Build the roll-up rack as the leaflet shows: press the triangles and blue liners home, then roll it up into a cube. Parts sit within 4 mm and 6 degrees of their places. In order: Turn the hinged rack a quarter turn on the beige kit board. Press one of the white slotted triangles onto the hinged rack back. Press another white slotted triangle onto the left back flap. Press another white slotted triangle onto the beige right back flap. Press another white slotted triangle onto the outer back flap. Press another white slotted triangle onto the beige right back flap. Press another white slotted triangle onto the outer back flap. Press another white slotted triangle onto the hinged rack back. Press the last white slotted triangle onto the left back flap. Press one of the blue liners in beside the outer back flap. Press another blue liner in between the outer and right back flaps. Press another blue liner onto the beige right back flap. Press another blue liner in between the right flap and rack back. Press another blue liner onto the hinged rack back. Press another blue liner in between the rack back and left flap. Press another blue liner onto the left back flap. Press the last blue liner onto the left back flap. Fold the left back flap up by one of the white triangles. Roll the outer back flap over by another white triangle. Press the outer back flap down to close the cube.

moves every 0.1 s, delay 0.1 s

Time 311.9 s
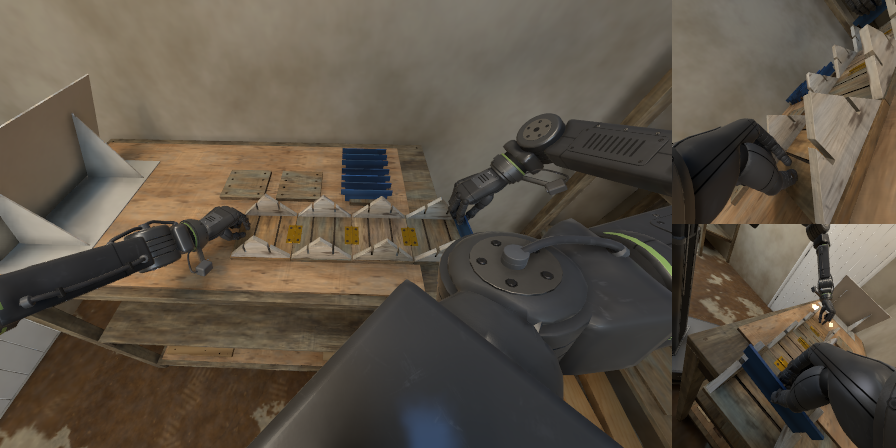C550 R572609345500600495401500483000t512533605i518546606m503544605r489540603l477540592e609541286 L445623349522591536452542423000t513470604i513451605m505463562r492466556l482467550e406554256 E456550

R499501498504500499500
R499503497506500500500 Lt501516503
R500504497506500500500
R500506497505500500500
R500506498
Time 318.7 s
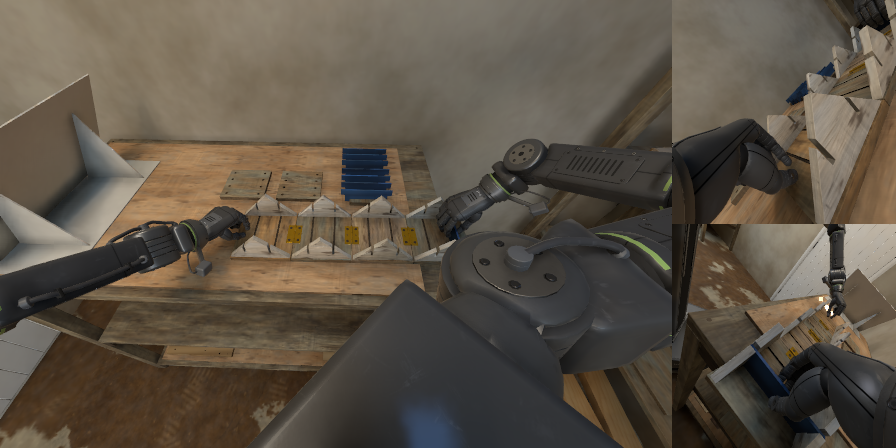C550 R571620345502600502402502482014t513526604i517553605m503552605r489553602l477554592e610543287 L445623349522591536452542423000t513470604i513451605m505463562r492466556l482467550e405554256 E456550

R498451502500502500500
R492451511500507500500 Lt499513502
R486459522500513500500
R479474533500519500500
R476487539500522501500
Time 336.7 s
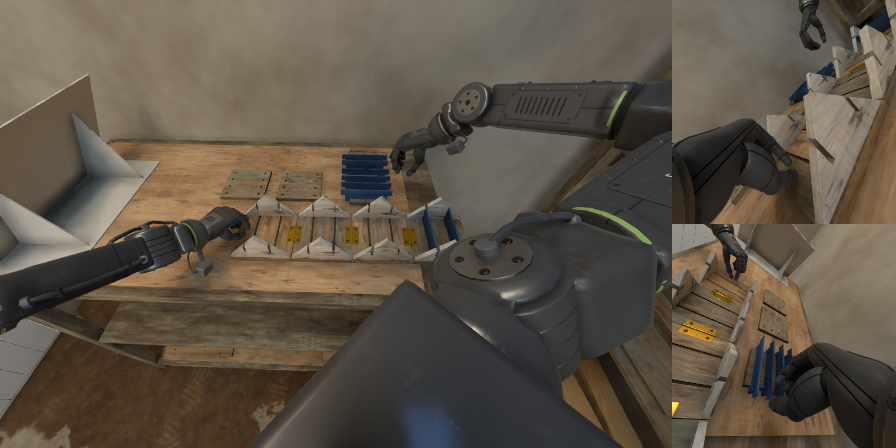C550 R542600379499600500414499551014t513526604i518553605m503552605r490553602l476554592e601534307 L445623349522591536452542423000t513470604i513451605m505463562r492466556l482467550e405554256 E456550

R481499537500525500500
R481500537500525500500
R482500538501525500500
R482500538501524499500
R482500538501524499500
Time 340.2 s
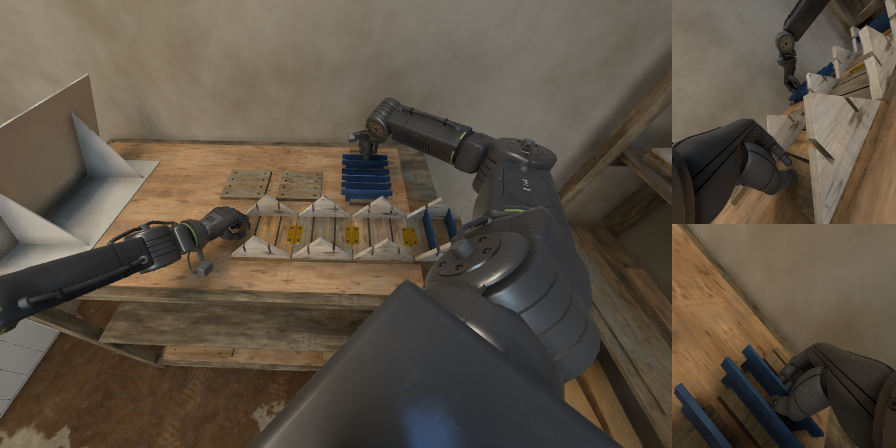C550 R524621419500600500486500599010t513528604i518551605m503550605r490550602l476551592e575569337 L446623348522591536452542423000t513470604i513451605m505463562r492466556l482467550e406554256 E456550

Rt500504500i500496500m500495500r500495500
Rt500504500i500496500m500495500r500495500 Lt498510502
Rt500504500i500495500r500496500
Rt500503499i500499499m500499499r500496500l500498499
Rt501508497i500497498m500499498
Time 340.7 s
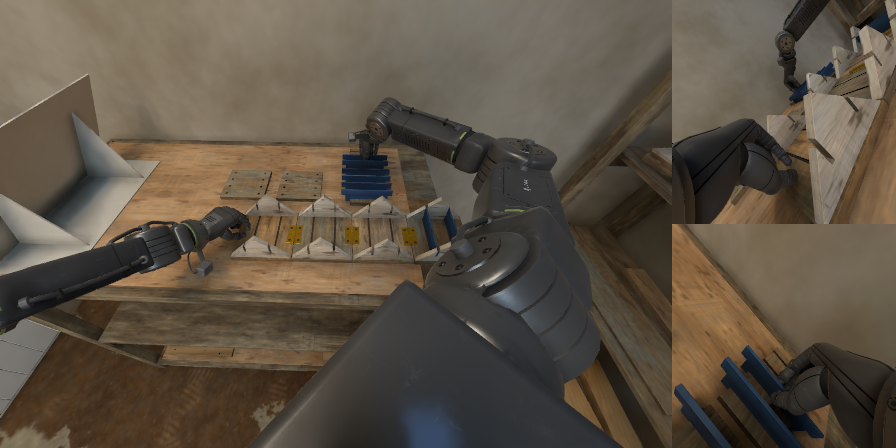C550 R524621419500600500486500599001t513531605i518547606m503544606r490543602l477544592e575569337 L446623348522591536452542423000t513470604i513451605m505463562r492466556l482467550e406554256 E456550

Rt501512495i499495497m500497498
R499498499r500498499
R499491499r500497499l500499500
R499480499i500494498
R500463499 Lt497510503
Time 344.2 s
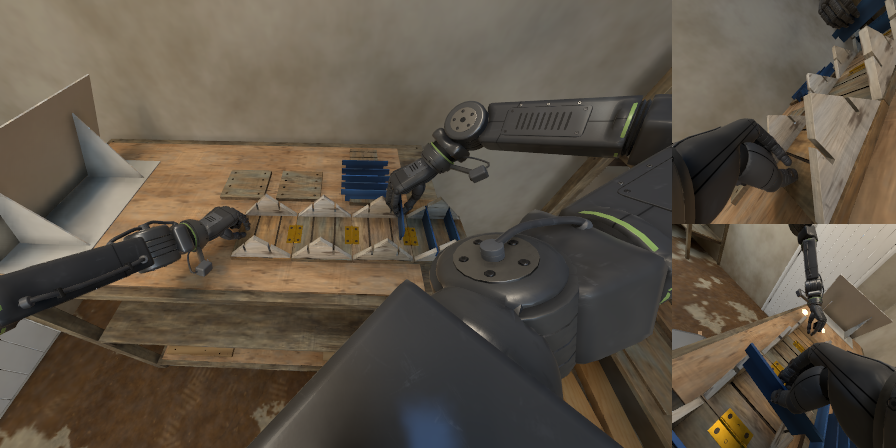C550 R537604347500600493401499484000t513533604i518547605m503544605r489540602l477542591e603535303 L445623349522591536452542423000t513470605i513451605m505463562r492466556l482467550e406554256 E456550

Lt497512501
hold
Lt497513501
Lt497513502
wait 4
R500503499501496502500 Lt498512502
R500507499502493504500
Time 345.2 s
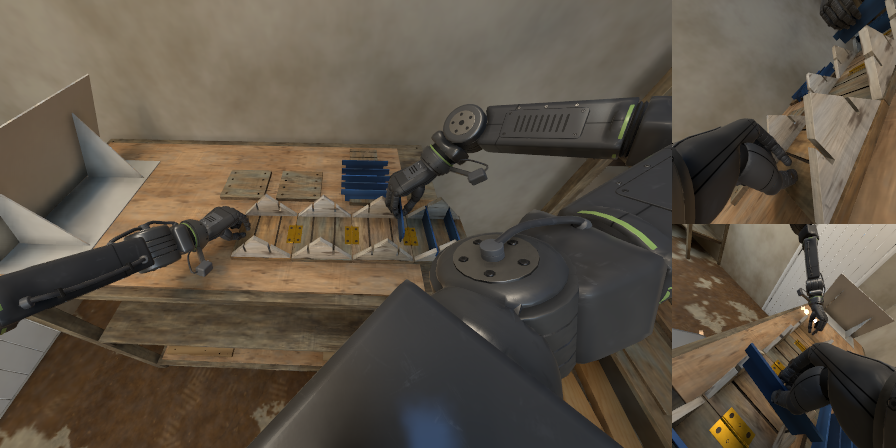C550 R537605347500600493401499485000t513533604i518547605m503544605r489540602l477542591e603535303 L446623349522591536452542423000t513470604i513451605m505463562r492466556l482467550e406554256 E456550

R500509499501493503500
R500509500500496502500
R500507499
R500505500 Lt498511503
R500503500
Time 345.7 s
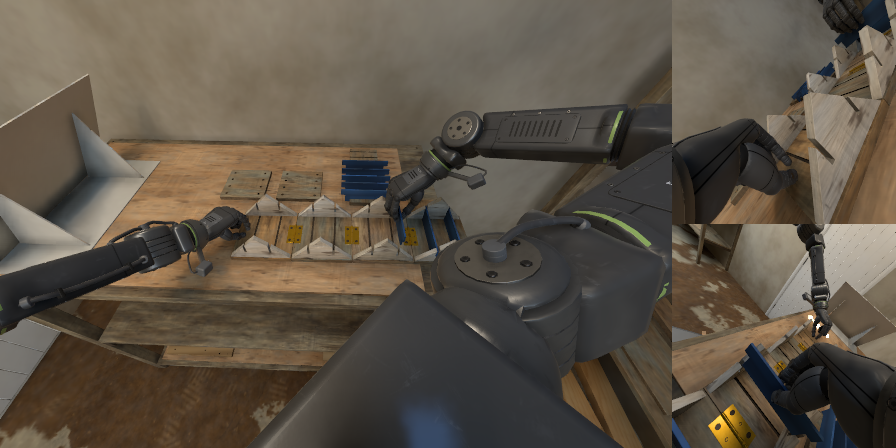C550 R537608347497600493403495478000t513533604i518547605m503544605r489540602l477542591e603537305 L445623349522591536452542423000t513470604i513451605m505463562r492466556l482467550e406554256 E456550

R500502501
R499501500502500500500 Lt497512502
R499502499504500500500
R499503498506500500500
R500504497506500500500
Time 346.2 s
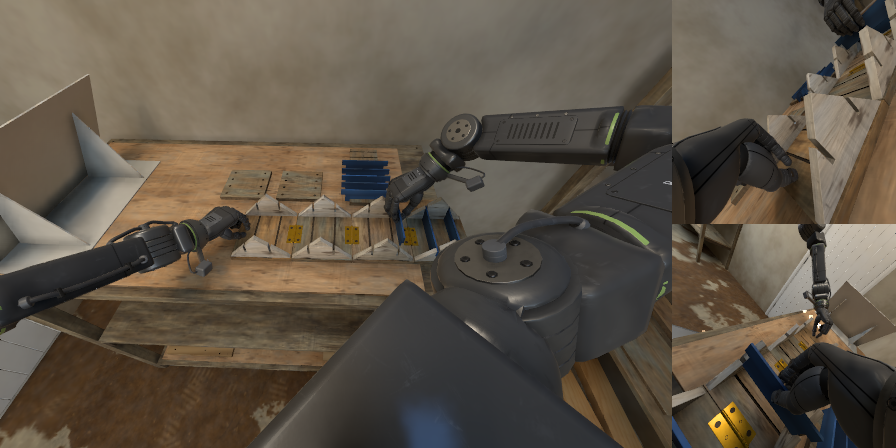C550 R537610347497600495403496478000t513533604i518547605m503544605r489540602l477542591e603537305 L445623349522591536452542423000t513469605i513451605m505463562r492466556l482467550e405554256 E456550

R500505497
R500506498
R500506498501500499500 Lt497513501
R499505499r501498498
hold
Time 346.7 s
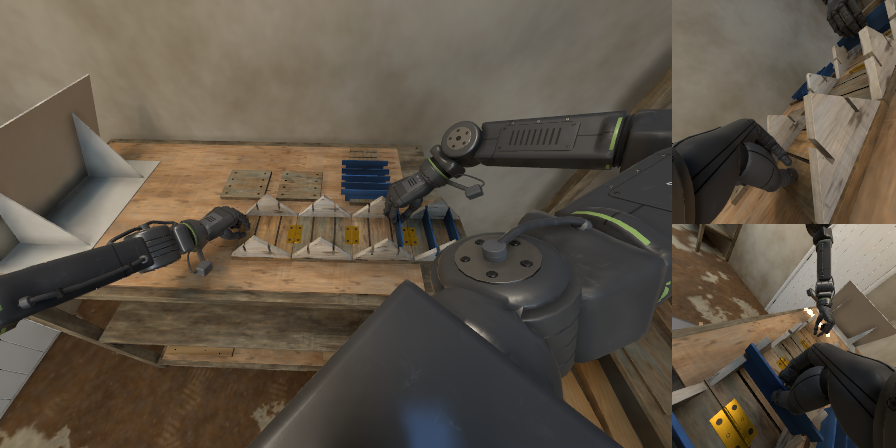C550 R537612347497600500403497477000t513533604i518547605m503544605r489540602l477542591e603537304 L445623349522591536452542423000t513470605i513451605m505463562r492466556l482467550e406554256 E456550

hold
hold
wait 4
Ri500493497r500499500
hold
R499501499499499497500
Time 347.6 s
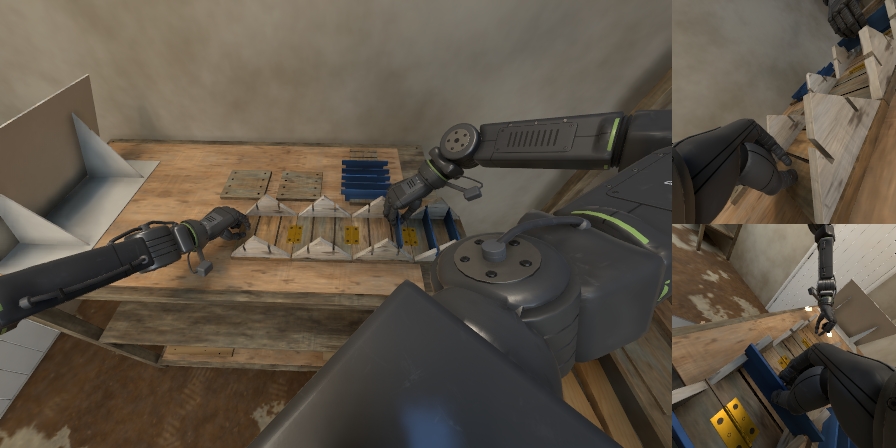C550 R537613347498600500403498477000t513533604i518547605m503544605r490540602l477542591e603537304 L446623349522591536452542423000t513470604i513451605m505463562r492466556l482467550e406554256 E456550

R498504499498499493500 Lt498512503
R497504499498499493500i499494498r501497498
R497504500
R497502499
R497501499r500499500 Lt497512502
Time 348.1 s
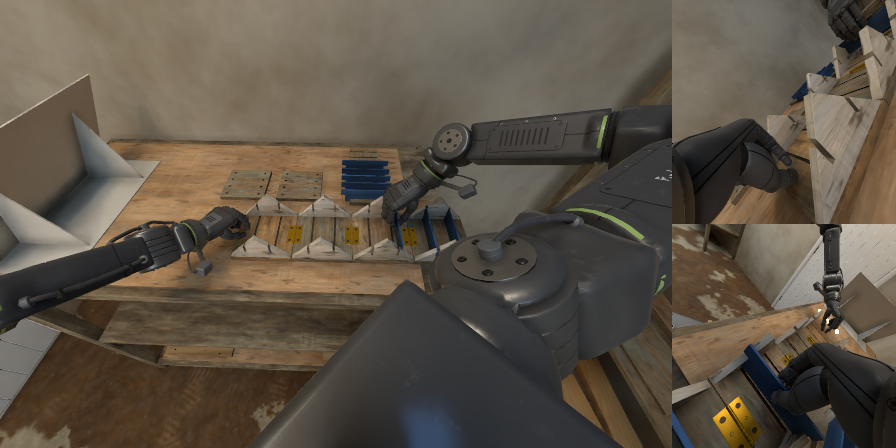C550 R536614347504600498403504476000t512533604i518547605m503544605r490540602l477542591e602537307 L445623349522591536452542423000t513470605i513451605m505463562r492466556l482467550e406554256 E456550

R497501499
R498502499
R499504500500500503500
R501506500500500505500
R501508500500500506500 Lt497513501
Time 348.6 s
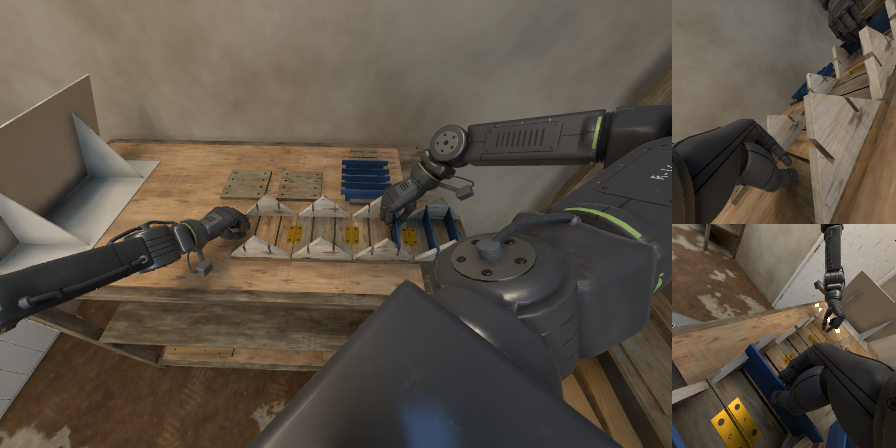C550 R536615347504600498403503476000t512533604i517547605m503544605r490540602l477542591e601537308 L445623349522591536452542423000t513470605i513451605m505463562r492466556l482467550e406554256 E456550

R501508499500500505500
R500508498
R500506499 Lt497513502
R500505499
R500504499
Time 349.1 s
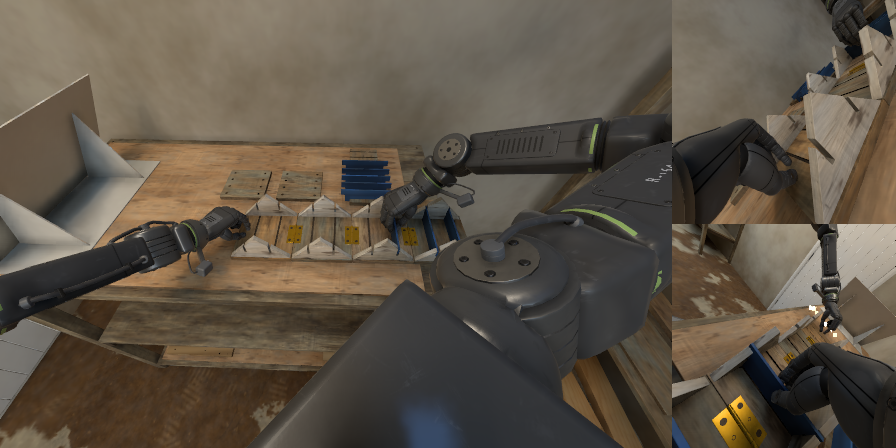C550 R536619347497600498403497476000t512533604i517547605m503544605r490540602l477542591e602539308 L446623349522591536452542423000t513470604i513451605m505463562r492466556l482467550e406554256 E456550

R500503499
hold
Lt497512502
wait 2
Rt500515494i499490496m501496498r500498499
R500501499t503529483i499482491m501491495r501496498 Lt497512503
R500504499t507542468i499474485m501487492r501494497
R499508499t507543466i499473484m501486492r501493496
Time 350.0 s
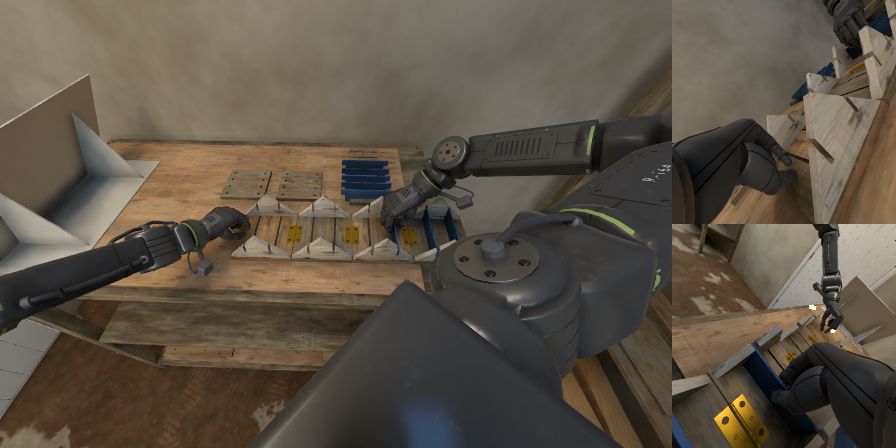C550 R536620347497600498403497477000t513534604i517546605m504543605r490540602l477542591e602540309 L446623349522591536452542423000t513470604i513451605m505463562r492466556l482467550e406554256 E456550

R499510499m501486492
R499511499t506541467 Lt498512502
R499511499t508542465i499474484r502495498
Rr502496498
Lt498513501
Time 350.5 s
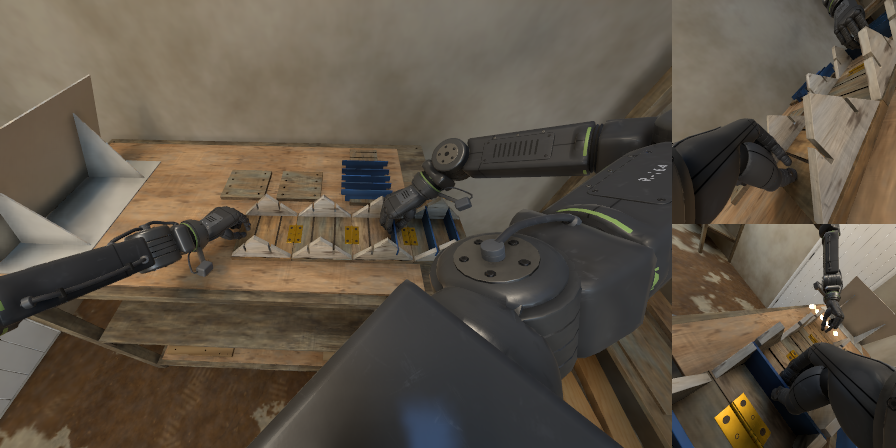C550 R536621347497600499403497476000t515535603i517546605m503542604r489539601l477542591e602540310 L446623349522590536452543423000t512469605i513451605m505463562r492466556l482467550e406554257 E456550

Lt498514501
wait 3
R500504498
R500501498t503534477i499480490m501490495r501496498 Lt499513503
R500501498t501513494i500493497m500496498r500499499
Rt500499500i500501500m500500499r500501500
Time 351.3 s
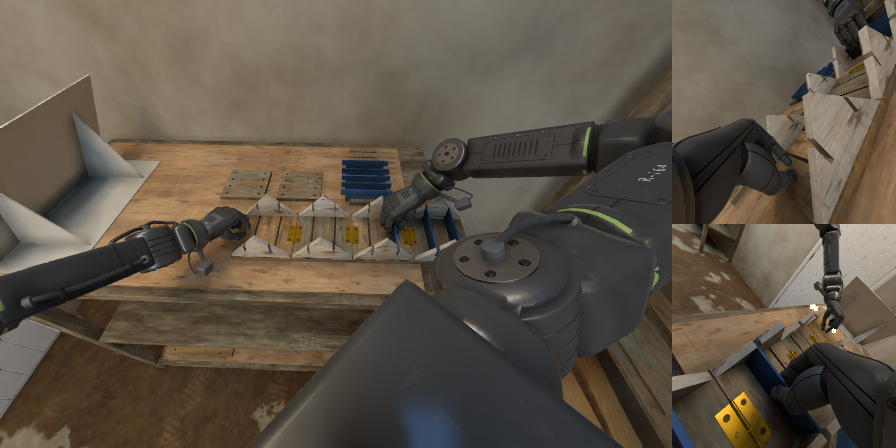C550 R536621347497600499403497476000t516536603i517546605m503543605r490539601l477542591e602540310 L446623349522591536452542423000t513470604i513451605m505463562r492466556l482467550e406554256 E456550

R500501498t500499500m500501500r500501500l500502500
Rt500499500i500501500m500502500r500502500l500503500
Rt500499500i500502500m500502500r500502500l500504500
Rt500495500i500505500m500507500r500507500l499506500
Rt498493501i500506500m500507500r500509500l499508500
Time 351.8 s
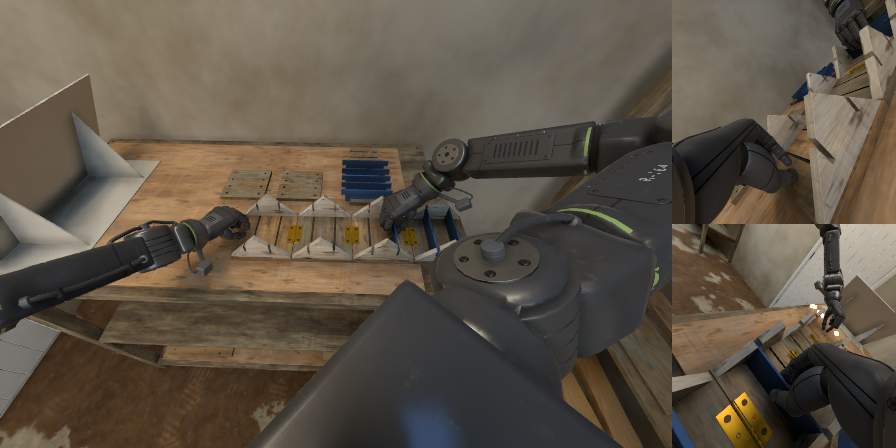C550 R536621347497600498403497476002t516533603i517549605m503545605r490542601l477544591e602540309 L446623349522591536452542423000t513470604i513451605m505463562r492466556l482467550e406554256 E456550

Rr500509501l499508500
Rt498497500i500501500r500506501l500506500 Lt498513502
R499498499t498499500i500498500
R499490499
R499479499
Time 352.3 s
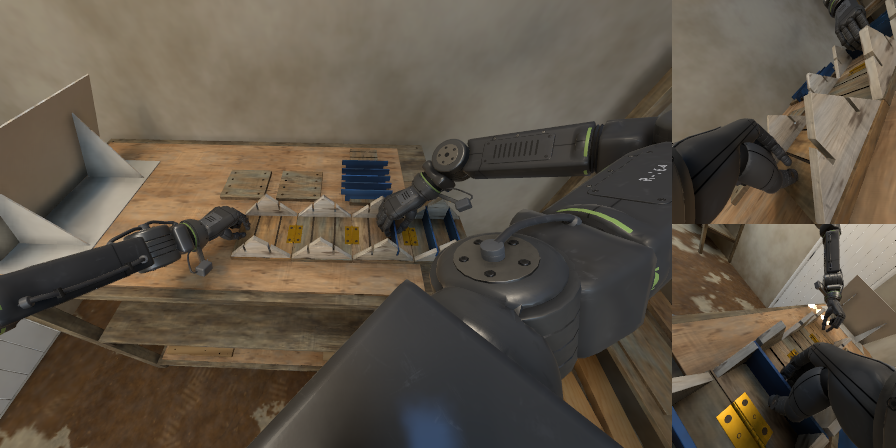C550 R536621347497600498403497476014t514526604i517554605m503552605r490552602l476554591e602540309 L445623349522591536452542423000t513470604i513451605m505463562r492466556l482467550e406554256 E456550

R499462500
R500450502500502500500 Lt497513502
R498451509500508500500
R496460519500515500500
R494475527499520500500
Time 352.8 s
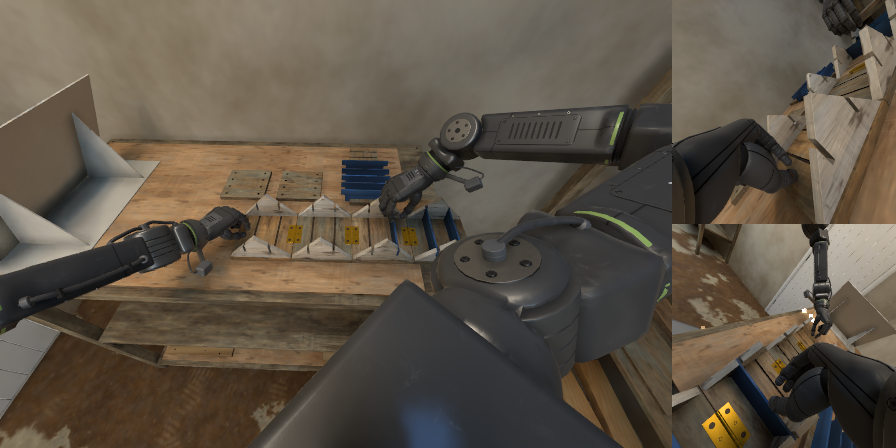C550 R536607348497600499402497479014t513526604i517552605m503552605r490552602l476554591e603536304 L445623349522591536452542423000t513470604i513451605m505463562r492466556l482467550e406554256 E456550

R493488531499523500500
R493496532500524500500
R493499533501525500500
R493499532501525499500
R493499532500525499500
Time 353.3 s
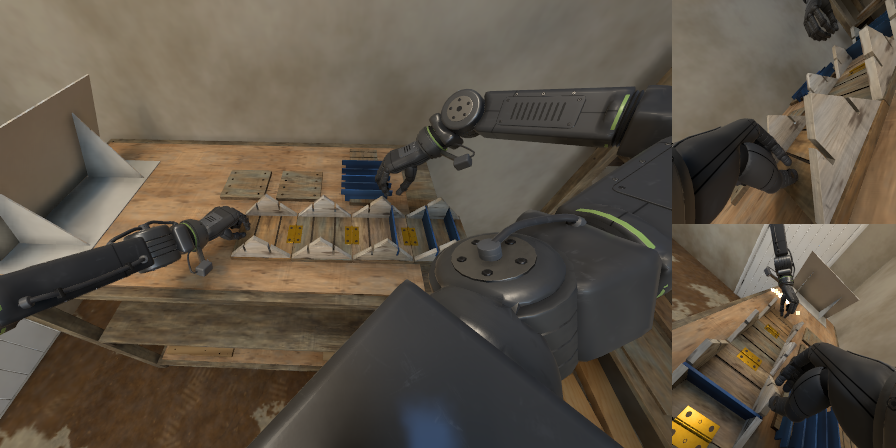C550 R533600360497600499401498511014t513526604i517552605m503552605r490552602l476554591e602535306 L445623349522591536452542423000t513470604i513451605m505463562r492466556l482467550e405554256 E456550

R492499532500525500500
R493500533501525500500
R493500533501525500500e487492517
R493500533501525499500
R492500533501525499500 Lt498513501
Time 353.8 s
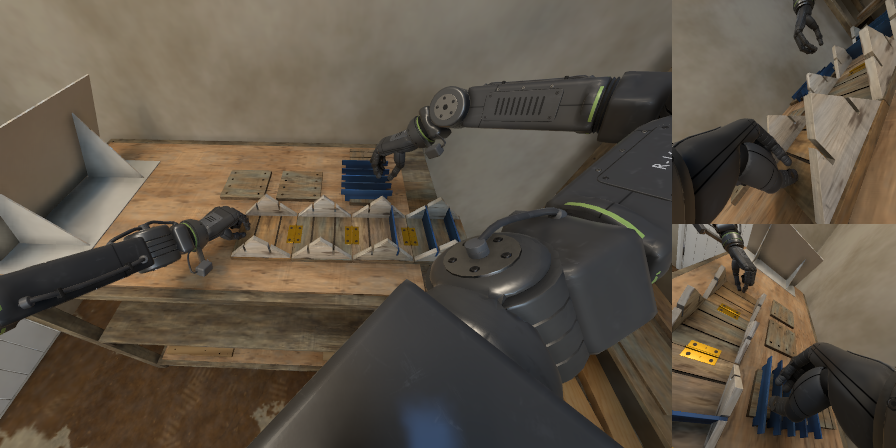C550 R531600375498600499411499546014t513526604i517552605m503552605r490552602l476554591e598533312 L445623349522591536452542423000t513470604i513451605m505463562r492466556l482467550e405554256 E456550

R492500532501525499500
R493499533501525500500
R493499532501525500500 Lt497512502
R493499533501525500500
R493500533501525499500
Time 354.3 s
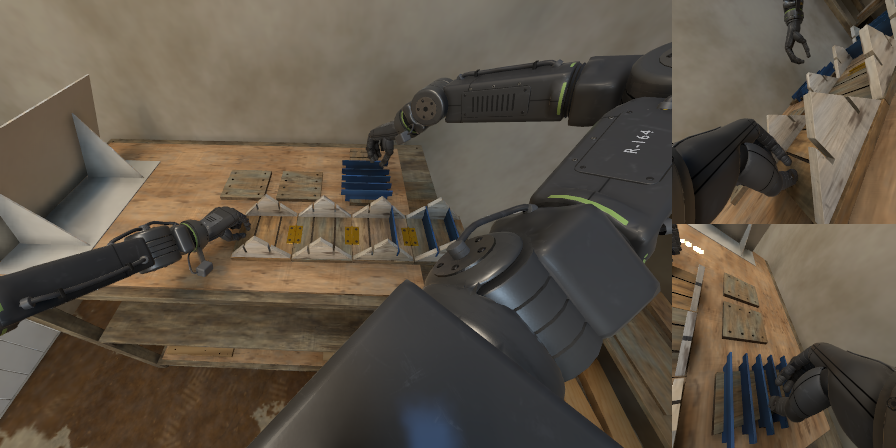C550 R528601389499600499433500574014t513526604i517552605m503552605r490552602l476554591e592531320 L446623349522591536452542423001t513470603i513451605m505463562r492466556l482467550e406554256 E456550

R493500533501525499500
R493500533501525499500
R494500533501525499500
R494503532501525499500 Lt498511503
R495517527500522499500
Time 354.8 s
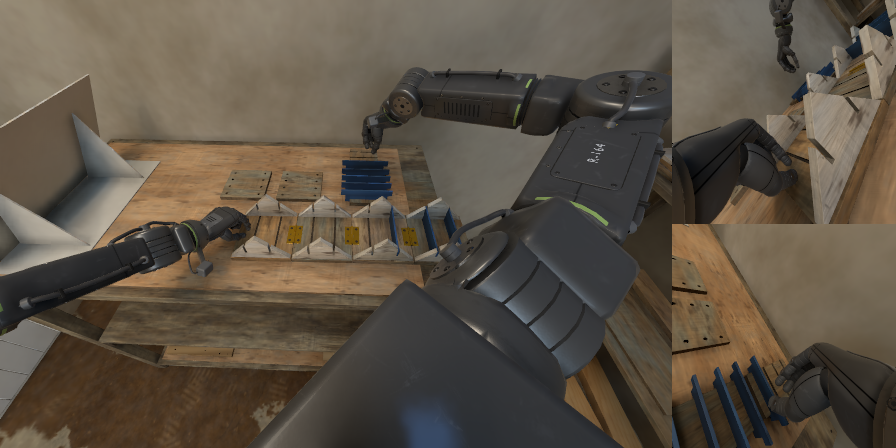C550 R525601403499600499463500593014t513526604i517552605m503552605r490552602l476554591e587545329 L446623348522591536452542423000t513470603i513451605m505463562r492466556l482467550e406554256 E456550

R496531521500518500500
R497536512501511500500
R499532505501506499500 Lt497511502
R500520501
hold
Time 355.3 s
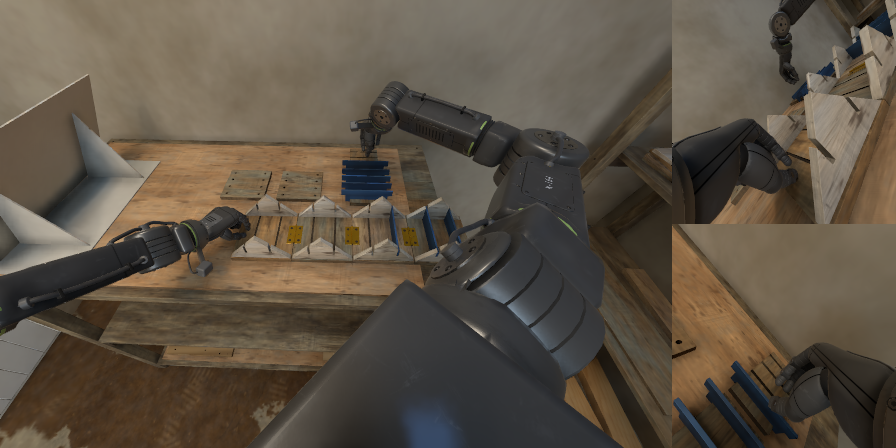C550 R524611411499600500485500599014t513526604i517552605m503552605r490553602l476554591e581565334 L446623348522591536452542423000t513470604i513451605m505463562r492466556l482467550e406554255 E456550

hold
hold
hold
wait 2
R499508498
R499515498500499500500
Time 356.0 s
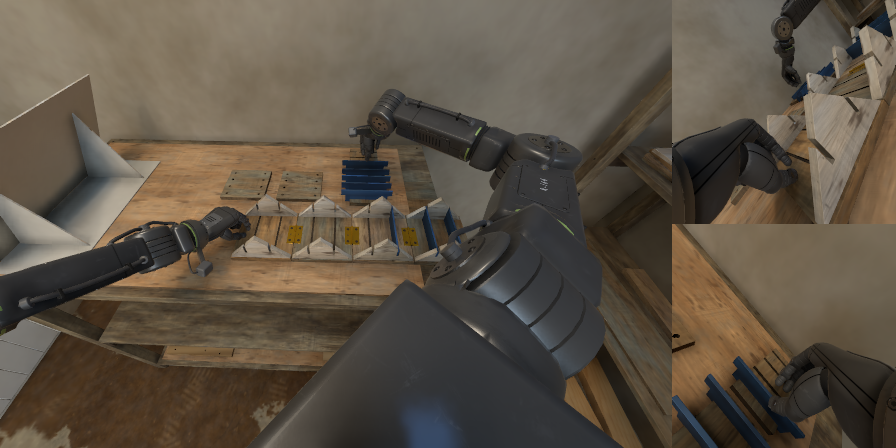C550 R524613412500600500486500599014t513526604i517552605m503552605r490553602l476554591e580566334 L446623348522591536452542423000t513470604i513451605m505463562r492466556l482467550e406554256 E456550

R499521498
R499521498
R500515498
hold
R500502499
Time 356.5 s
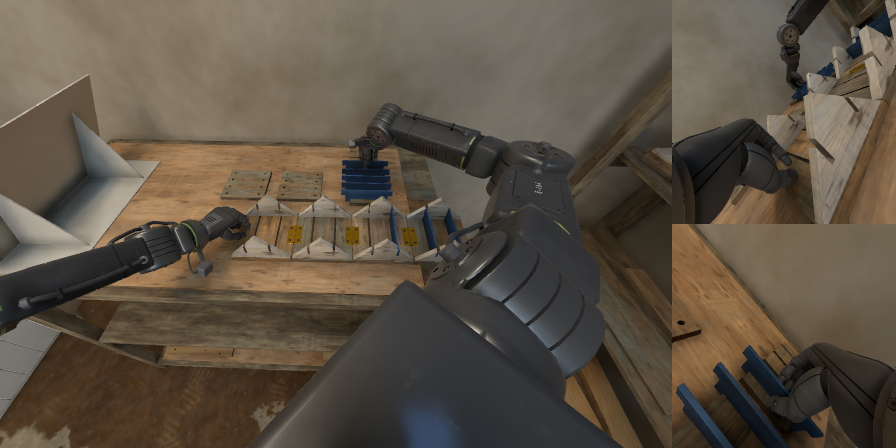C550 R524621411500600500485500599014t513526604i517552605m503552605r490553602l476554591e579569334 L446623348522591536452542423000t513470604i513451605m505463562r492466556l482467550e406554256 E456550

Rt500502500i500498500m500498500r500497500l501498500
Rt500504500i500496500m500496500r500495500l501496500
Rr500494500
Rt500504500i500496500m500496500r500494500l500496500
Rt500504500i500495500m500496500r500494500l500496500
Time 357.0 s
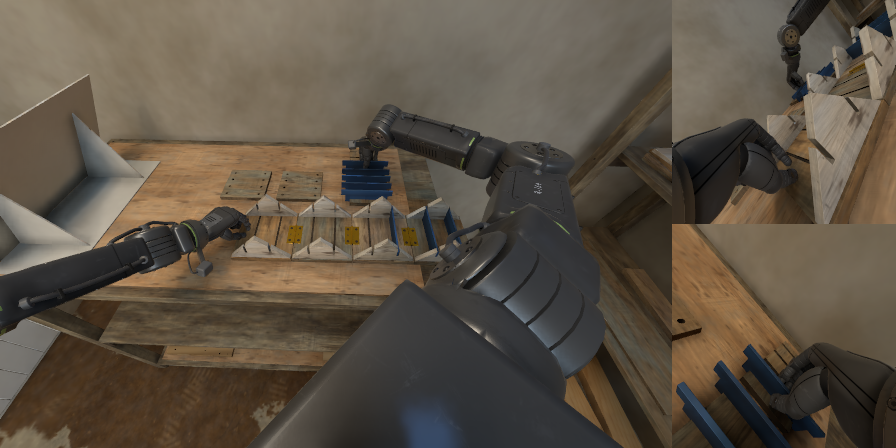C550 R524621411500600500485500599007t513529604i517549605m503549605r490547603l477551591e579569333 L446623348522591536452542423000t513470604i513451605m505463562r492466556l482467550e406554256 E456550

Rm500496500l500496500
Ri500498500m500496500l500496500
Ri500498499m501500500r500497500l500495500 Lt497512502
Rt500506498i500496499m501500500
Rt501511496i500494498m500499499
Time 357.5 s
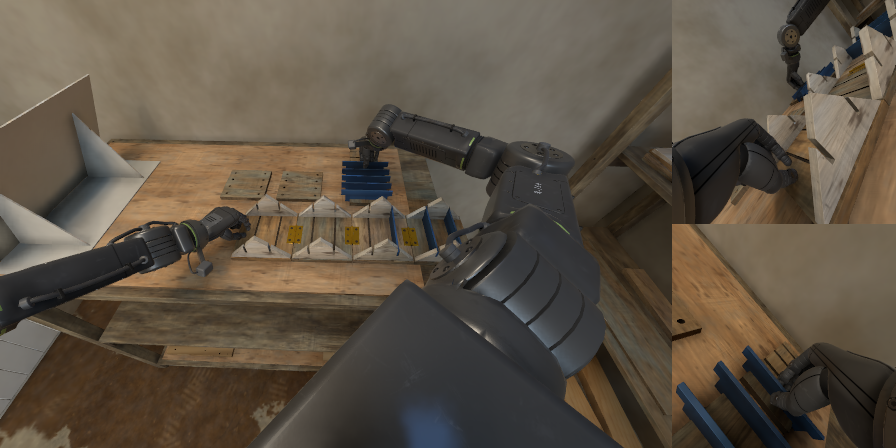C550 R524621411500600500485500599002t513531605i517546606m503545605r490541603l477544591e579569333 L446623348522591536452542423000t513470604i513451605m505463562r492466556l482467550e406554256 E456550

R500498499t501512496i500493498
R500490499i500492497m500498499r500497498l500499500
R499480499
R499463499i499491497l500499500
R500450498t500511496
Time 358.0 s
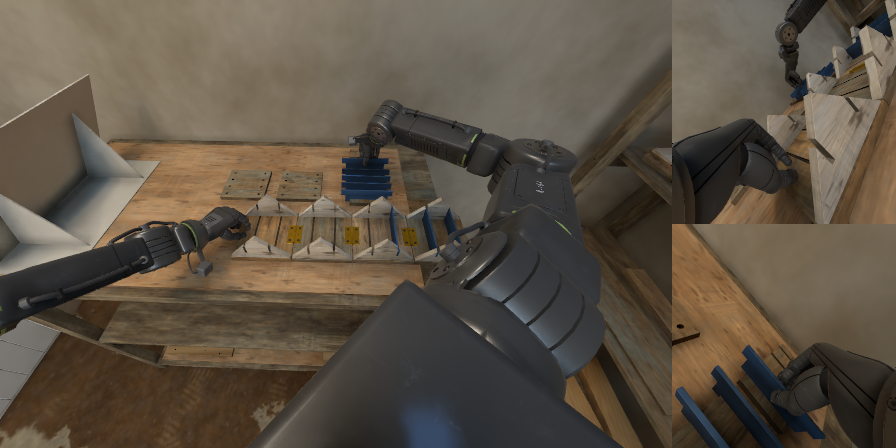C550 R523618411500600500485500599000t513532604i518546606m504544605r489540602l477542591e580568334 L446623348522591536452542423000t513470604i513451605m505463562r492466556l482467550e406554256 E456550

R500445493500496500500
R500448486500491500500
R500464478499485501500
R499481471499480501500
R499493467499477501500
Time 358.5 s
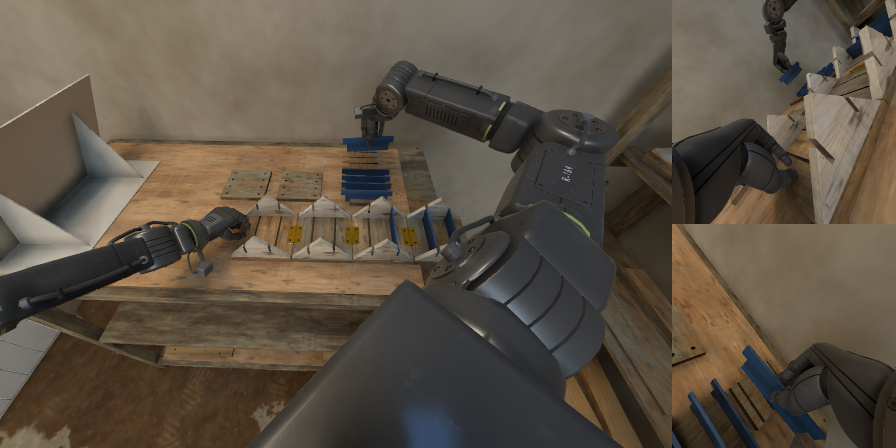C550 R523598407500600500474500597000t513532604i518546606m504544604r489540602l477542591e584556332 L446623348522591536452542423000t513470604i513451605m505463562r492466556l482467550e406554256 E456550

R499498465499476501500
R499500465499476501500 Lt497512502
R500500465498476501500
R500500465498476501500
R499500465498476502500
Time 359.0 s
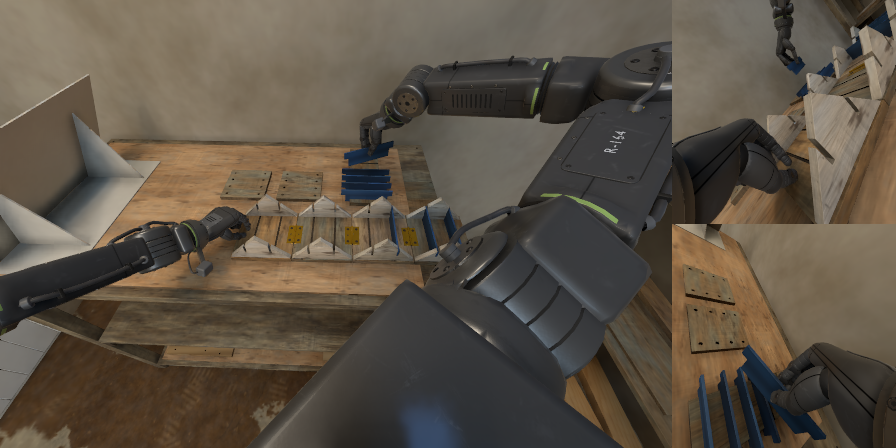C550 R523598393499600498443501582000t513532604i518546606m504544604r489540602l477542591e589535325 L446623349523591536452542423000t513470604i513451605m505463562r492466556l482467550e406554256 E456550

R499500465499476502500
R499500465499476501500
R499500465499475501500
R499500465499475501500
R498500465499475501500
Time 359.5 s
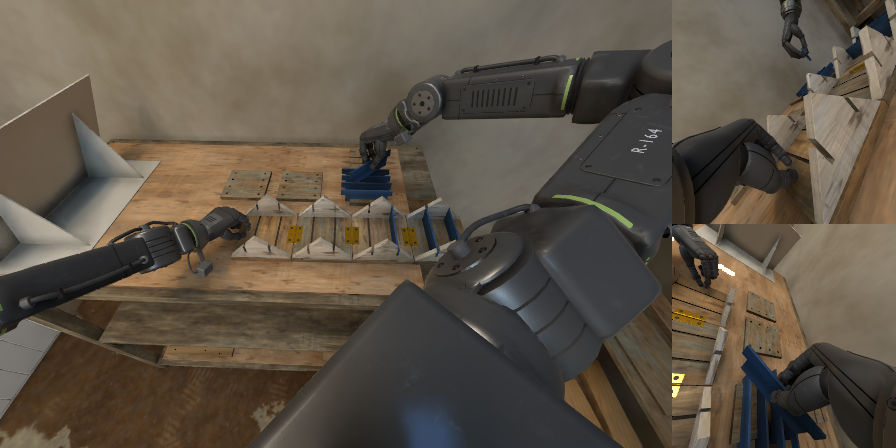C550 R522598378498600497418500557000t513532604i518546606m504544604r489540602l477542591e593530319 L446623349523591536452542423000t513470604i513451605m505463562r492466556l482467550e406554256 E456550

R498500465499476501500
R498500465498476501500
R498500465498475501500
R498500465498475501500
R499500465499475501500
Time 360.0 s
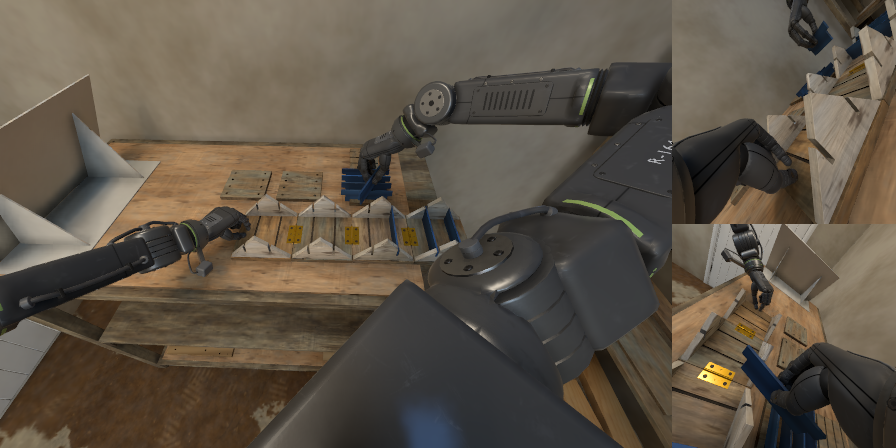C550 R522598364499600495403500526000t513532604i518546606m504544604r489540602l477542591e596532314 L446623349522591536452542423000t513470604i513451605m505463562r492466556l482467550e406554256 E456550

R499500465499476501500
R499502466499476501500t499511496i499491496r501499500
R498508468499478501500
R498516473499481500500
R499520482499487500500 Lt497513502
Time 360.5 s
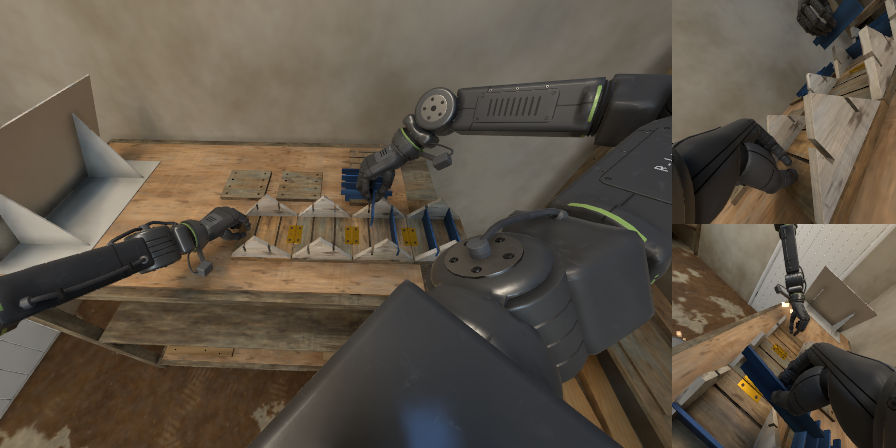C550 R521599350499600494400499492000t513533604i517545606m504544605r490541603l477542591e598534312 L446623349522591536452542423000t513470604i513451605m505463562r492466556l482467550e406554256 E456550

R499521490
R500515496
hold
hold
hold
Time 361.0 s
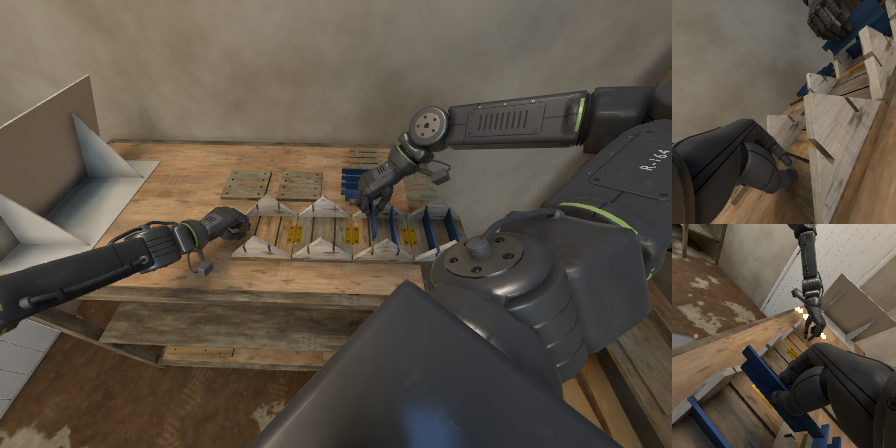C550 R521606347500600493401498484000t513533604i517545606m504544605r490541603l477542591e598536314 L446623349522591536452542423000t513470604i513451605m505463562r492466556l482467550e406554256 E456550

R499500499
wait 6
R499503499501501501500
R498506499
R498508499
R498508499499501500500
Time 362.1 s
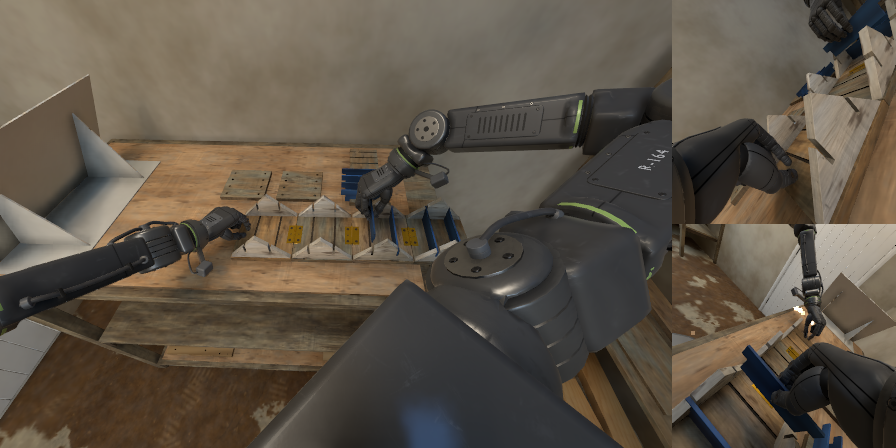C550 R521607347499600494401498485000t513533604i517545606m504544605r490541603l477542591e598536314 L446623349522591536452542423000t513470604i513451605m505463562r492466556l482467550e406554256 E456550

R499507500
R500505500
R500503500500500500500
R500501501m500499500r500497498
R499501500502500500500
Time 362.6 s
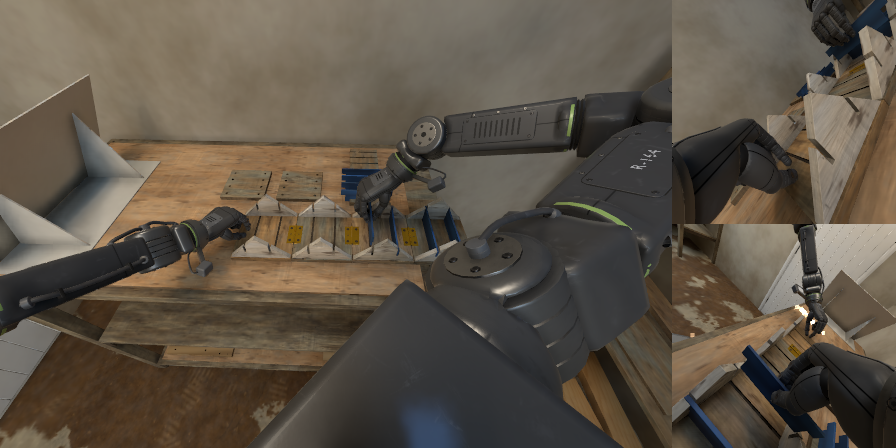C550 R521610347499600493401498485000t513533604i517545606m504544605r490541603l477542591e597537315 L446623349522591536452542423000t513470604i513451605m505463562r492466556l482467550e406554256 E456550

R499501499505500500500
R499503497506500500500
R499504497507500500500
R500506497
R500507498
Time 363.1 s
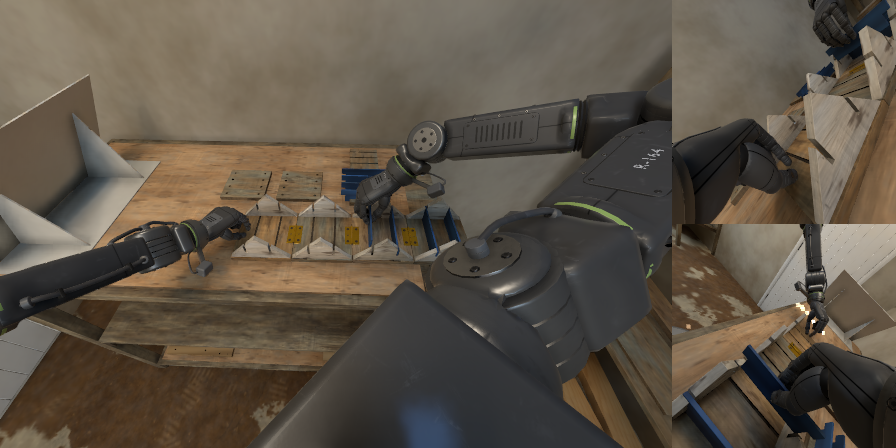C550 R520611347499600499401499485000t513533604i517546606m504544605r489540602l477542591e598536315 L446623349522591536452542423000t513470604i513451605m505463562r492466556l482467550e406554256 E456550

R500506499
R500505499
hold
hold
hold
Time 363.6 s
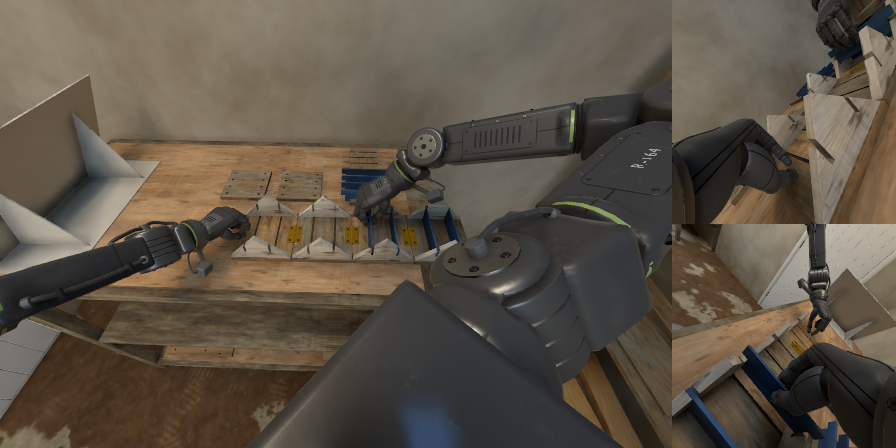C550 R521613347499600501401499485000t513533604i517546606m504544605r489540602l477542591e597536315 L446623349522591536452542423000t513470604i513451605m505463562r492466556l482467550e406554256 E456550

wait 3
Rr501499500 Lt498513501
hold
hold
R500501499499498503500
R501503499498497506500
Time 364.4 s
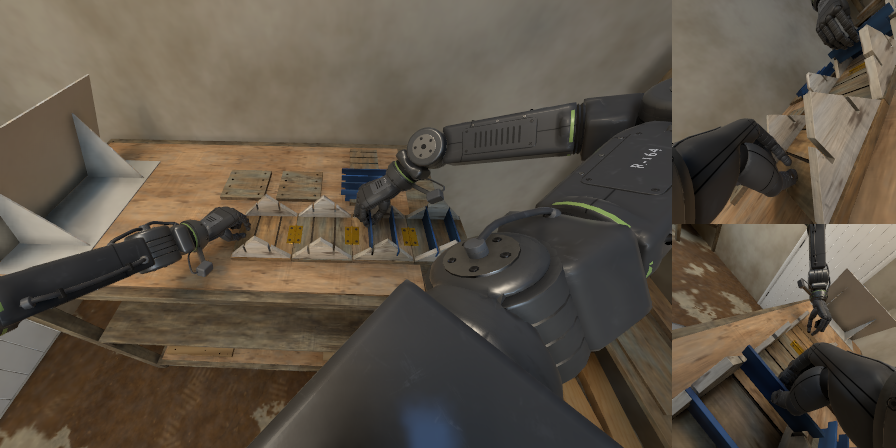C550 R521613347499600500401499485000t513533604i517545606m504544605r490541603l477542591e597536315 L446624349522591536452542423001t513470603i513451605m505463562r492466556l482467550e406554256 E456550

R502504500498497506500 Lt497512503
R502503500499499504500
R502502499
R503501498
R502501499
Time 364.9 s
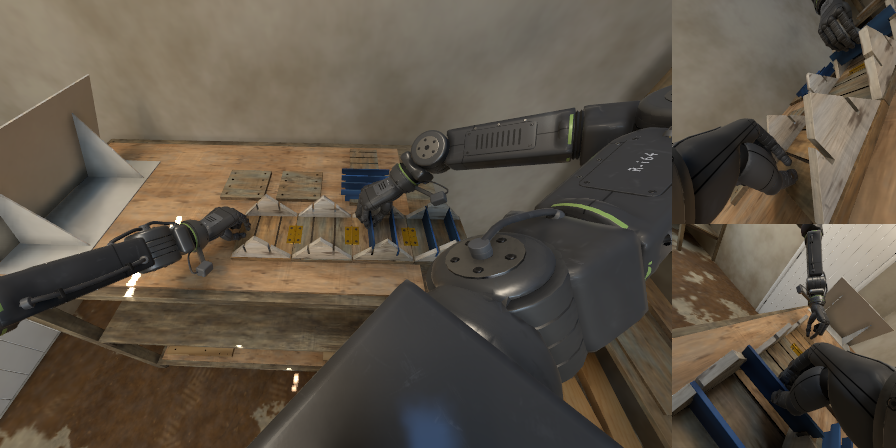C550 R521615347492600498402492483000t513533604i517545606m504544605r490541603l477542591e598538314 L446623349522591536452542423000t513470604i513451605m505463562r492466556l482467550e406554256 E456550

R501502499
R500505499500500497500
R498507499500500494500
R498508499500500494500
R498508499500500495500
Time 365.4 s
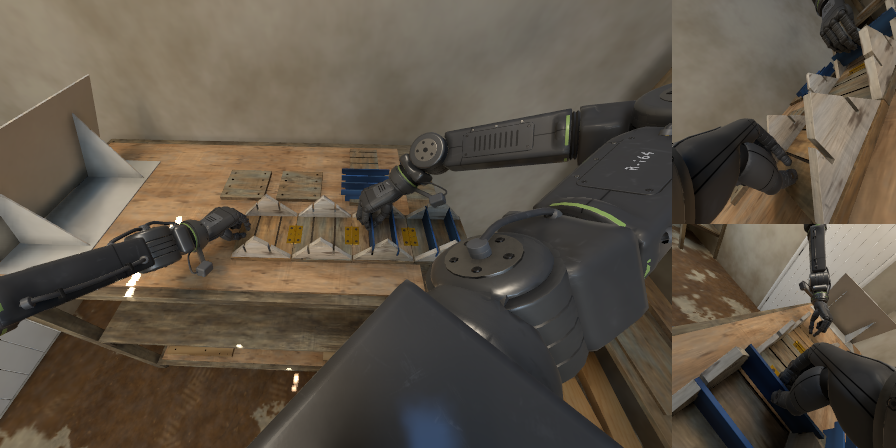C550 R522617347496600498402496483000t513533604i517546606m504544605r490541603l477542591e598538315 L446623349522591536452542423000t513470604i513451605m505463562r492466556l482467550e406554256 E456550

R499507499 Lt498512502
R499506499
R499505499 Lt498511503
R500504499
R500503499
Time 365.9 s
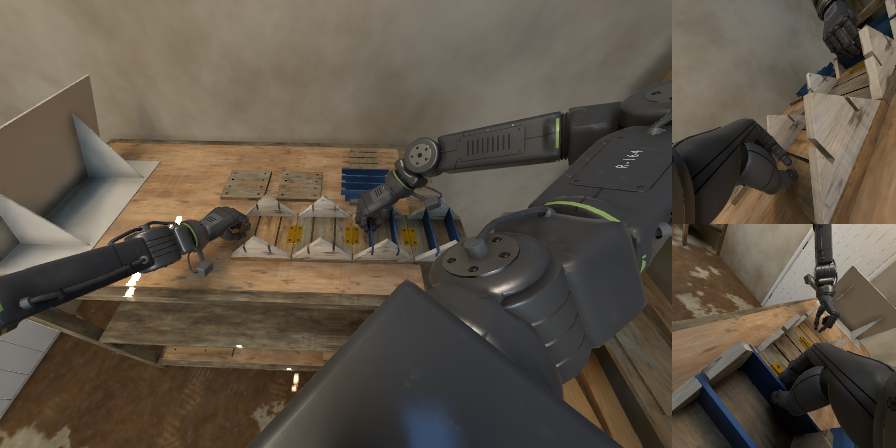C550 R522620347499600498401499483000t513533604i517546606m504544605r490541603l477542591e596539317 L446623349522591536452542423000t513470604i513451605m505463562r492466556l482467550e406554256 E456550

hold
hold
Lt497513501
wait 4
Rt502523490i499484493m500495497r500497498
R499501500t505537476i499476486m501490494r501495497
R499504499t508544465i498470481m501487492r501493497
R499507499m500488493r501494497
